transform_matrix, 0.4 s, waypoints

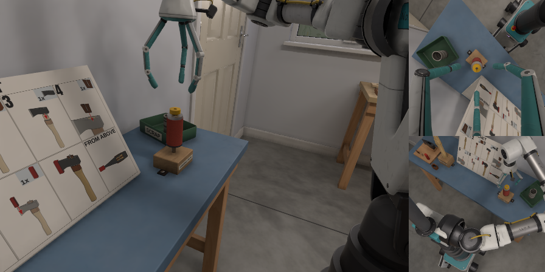R 483 -189 237, 0 1 -100, -11 99 1, 89, tips 0 -51 199, 44 25 199, -44 25 199. Camera 246 391 392, 23 -87 -43, -95 -29 8
matrix: -0.994 -0.114 -0.001 0.483 -0.114 0.994 0.005 -0.189 0.000 0.005 -1.000 0.237; gripper: 0.089; thumb: 0.000 -0.051 0.199; index: 0.044 0.025 0.199; middle: -0.044 0.025 0.199

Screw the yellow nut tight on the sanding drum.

done
